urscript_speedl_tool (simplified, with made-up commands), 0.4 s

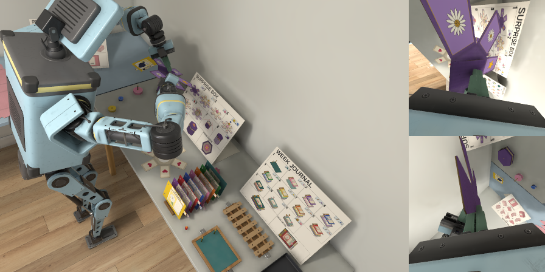R -56 873 1122, -7 28 96, -43 86 -28, 1. L -55 869 1186, 41 88 -22, 91 -38 18, 0. Base. Camera 1267, 10 74 66, 99 -13 0

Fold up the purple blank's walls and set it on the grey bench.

right: speedl(in_tool([0.000, 0.000, 0.000, 0.00, 0.00, 0.00]), a=5)
right: rq_move(254)
left: speedl(in_tool([0.001, 0.011, -0.012, 0.00, 0.00, 0.00]), a=5)
left: rq_move(255)
set_base([0.000, 0.000, 0.000])
